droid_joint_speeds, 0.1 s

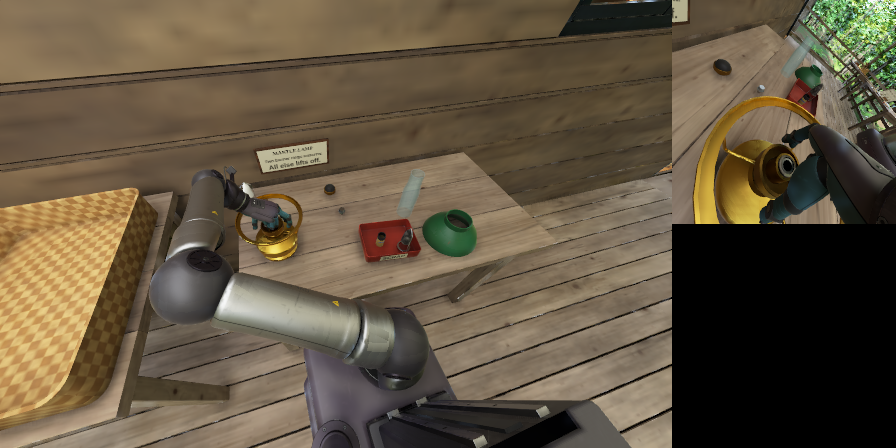R joints -66 61 -61 73 17 86 111, 521 203 132, 0 0 -100, -15 -99 0, 95, tips 14 -9 124, 24 100 126, 6 101 125, -10 40 61, -21 39 55. Torso joints 591. Base. Head -17 52. Camera 14 134 729, 59 -18 -79, -29 -96 0

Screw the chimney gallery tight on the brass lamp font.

[-0.40, -0.52, 0.09, 0.87, -0.51, -1.48, -1.24, 0.05, 0.000, 0.000, 0.000, 0.000, 0.000, 0.000, 0.000, 0.000, 0.000, 0.000, 0.000, 0.000, 0.000, -0.008, 0.011, 0.000, 0.000, 0.000, 0.00, 0.00, 0.00]
